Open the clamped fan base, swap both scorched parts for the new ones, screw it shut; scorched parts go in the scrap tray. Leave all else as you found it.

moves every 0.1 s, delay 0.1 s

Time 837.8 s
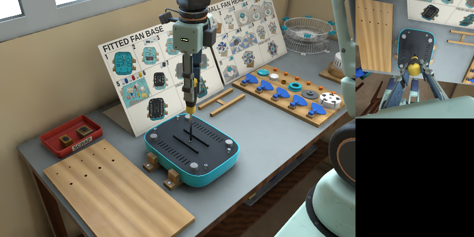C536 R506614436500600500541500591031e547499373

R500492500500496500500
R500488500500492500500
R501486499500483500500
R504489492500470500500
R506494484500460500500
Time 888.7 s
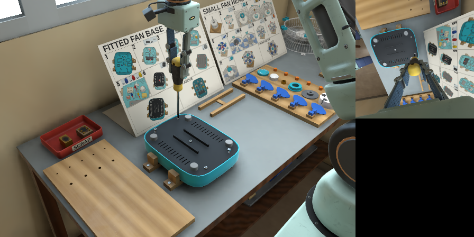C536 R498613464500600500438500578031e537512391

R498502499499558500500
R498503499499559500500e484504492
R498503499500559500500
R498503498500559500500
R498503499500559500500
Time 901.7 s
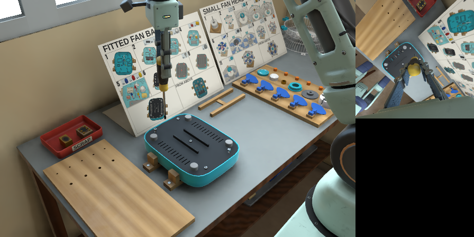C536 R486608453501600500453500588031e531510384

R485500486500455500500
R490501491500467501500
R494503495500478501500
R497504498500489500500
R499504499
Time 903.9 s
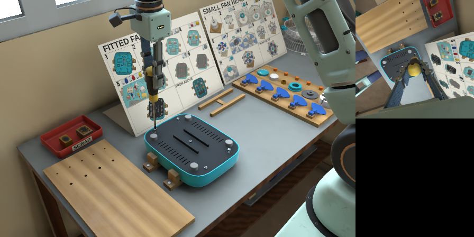C536 R481612449500600500464500593031e528510381

R499503499500558500500
R499503500500560500500
R498503500500559500500
R498503500500558499500e485506491
R499503500500558500500
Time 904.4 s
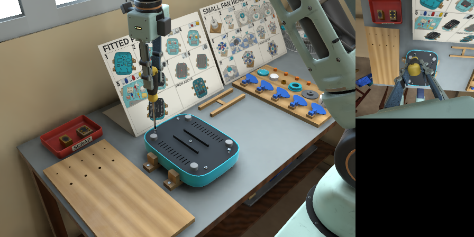C536 R480612448500600500565500576031e522512377

R499503500500558500500
R499503501500559500500
R499503501500559499500
R500504501500560499500e483509490
R500504501500560499500
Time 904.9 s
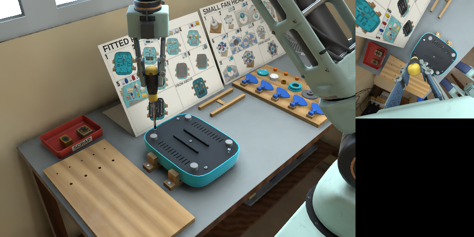C536 R480612449499600499598501479031e515515373

R500504500500559499500
R500504500500558498500
R501504500500558499500
R501504500500559499500
R501504500500559498500e482514491
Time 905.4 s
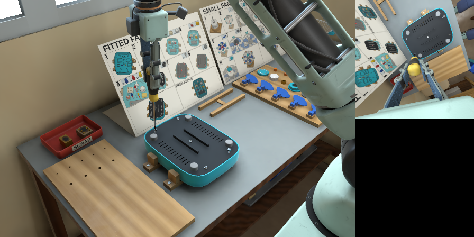C536 R480612449498600500537501407031e510518370

R501504500499559498500e482516491
R502503500499555498500
R502500499500536498500
R501496499500509498500
R500495499500478499500
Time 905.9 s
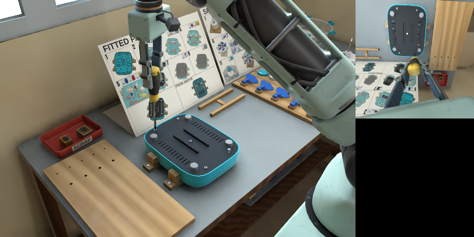C536 R480612449499600501446500416031e504523366

R500497500499455499500
R499499500500444500500
R499499499500442500500
R499499498500442500500e511491506
R499499499500442501500
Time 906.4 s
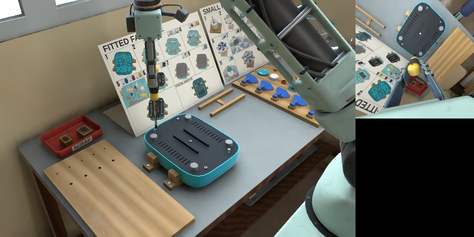C536 R480611449500600500519500402031e509519369

R499500499499442501500
R501499499500443500500
R501500499500442500500
R500499499500442500500
R501499500500441500500e510495507
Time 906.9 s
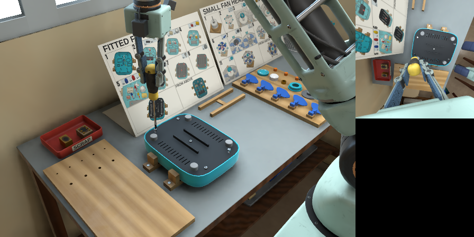C536 R480611448500600500598500482031e517513374

R501499500500443500500
R501500499500442500500
R501500500500442500500
R501500500500442500500
R501500500500442500500
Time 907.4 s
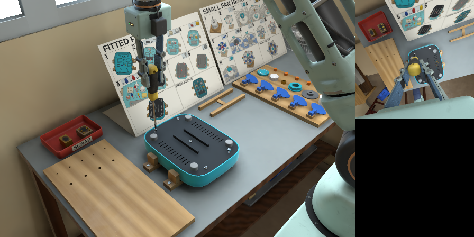C536 R480611448500600500571500571031e522511377

R501499501500443500500
R501499501500442500500
R501500501500443500500e508499506
R500500501500443500500
R500500501500442500500
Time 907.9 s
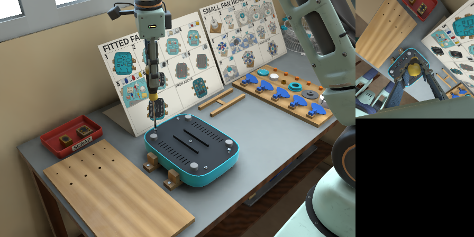C536 R481611449500600500470500595031e528510381

R500501502500445500500
R500504501500467500500
R500506500500488500500
R500505499
R500502500500500500500
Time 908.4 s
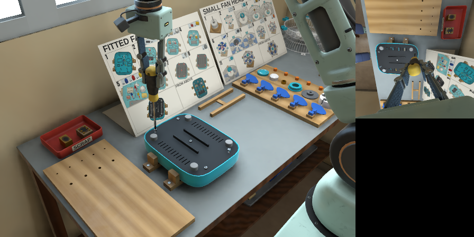C536 R481612449500600500414500551031e531510384

R500502500
hold
R500502500500504500500
R500502500500524500500
R500502499500546500500
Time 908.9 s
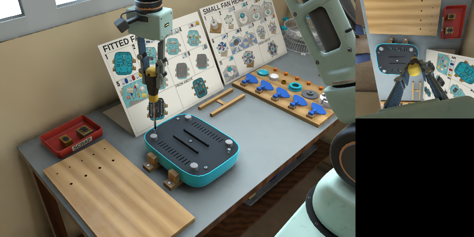C536 R481612449500600500417500556031e531510384

R499502498500557500500
R499502498500560500500
R499502499500559500500e485503490
R499502500500560500500
R498503500500560499500
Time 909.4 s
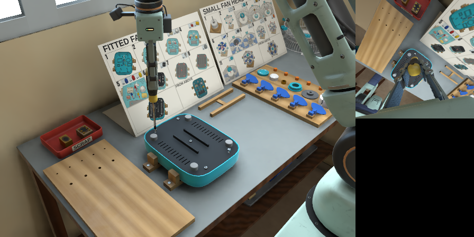C536 R481612448500600500505500600031e527511380

R498503500500560499500
R499503500500560500500
R499503500500560500500
R499503500500559500500
R499503500500559499500e485506489
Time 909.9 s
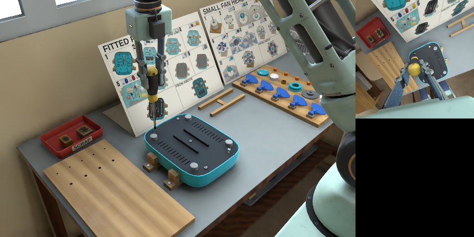C536 R480612448499600499591501541031e520513376

R499503500500558499500
R500503500500559499500
R500503501500560499500
R500503501500560499500
R500503500500559499500e483511490
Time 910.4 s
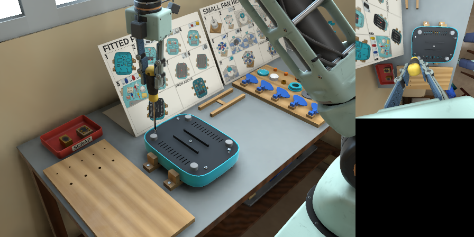C536 R480612449499600500572501431031e512517371

R501503500500559499500
R501504500500559499500
R501504500500559498500
R501503500500559498500
R501503499500556498500
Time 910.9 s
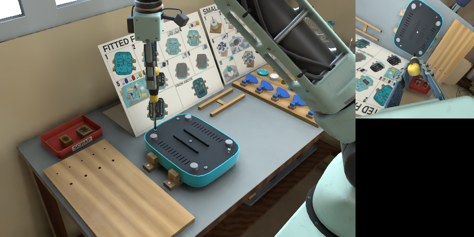C536 R480612449499600500483500401031e507521368

R501499499500535499500e489510494
R501496499500510499500
R500495500499479499500
R499497500499455499500
R499499500500444500500
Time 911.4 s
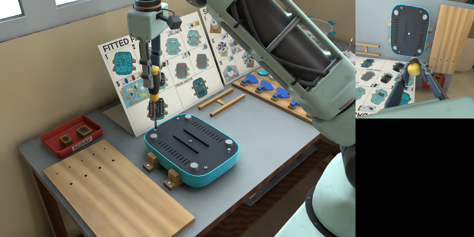C536 R480611449500600500476500403031e505522367

R498499499500442501500
R499499499500442501500
R500499499500442500500e511491506
R500499499500443500500
R500500498500442500500
